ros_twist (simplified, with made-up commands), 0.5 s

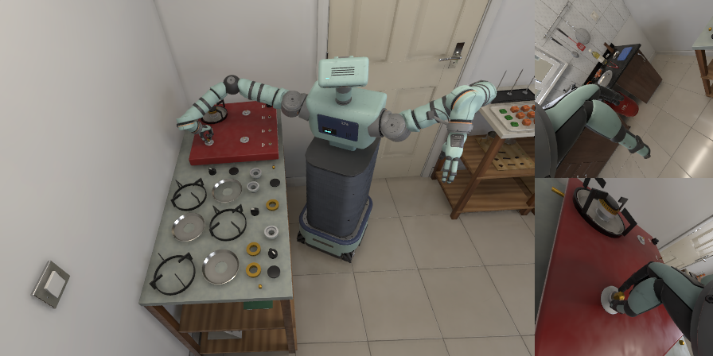R 309 -636 83, 0 1 -100, -98 22 0, 8, tips 13 25 104, 13 54 105, 5 36 62. L 400 426 385, 0 0 -100, -97 -26 0, 81, tips 13 10 103, 18 -89 104, 3 -90 105. Base. Camera 1217 329 1118, -56 -39 -73, -48 87 -9

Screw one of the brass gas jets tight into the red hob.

right_twist: {linear: {x: -0.001, y: 0.001, z: 0.000}, angular: {x: -0.02, y: -0.01, z: 1.97}}
right_gripper: {position: 0.008}
right_thumb: {thumb_x: 0.000, thumb_y: 0.000, thumb_z: 0.000}
right_index: {index_x: 0.000, index_y: 0.000, index_z: 0.000}
right_middle: {middle_x: 0.000, middle_y: 0.000, middle_z: 0.000}
left_twist: {linear: {x: -0.001, y: 0.001, z: 0.000}, angular: {x: 0.00, y: 0.00, z: 0.00}}
left_gripper: {position: 0.081}
left_thumb: {thumb_x: 0.000, thumb_y: 0.000, thumb_z: 0.000}
left_index: {index_x: 0.000, index_y: 0.000, index_z: 0.000}
left_middle: {middle_x: 0.000, middle_y: 0.000, middle_z: 0.000}
cmd_vel: {linear: {x: 0.000, y: 0.000}, angular: {z: 0.000}}
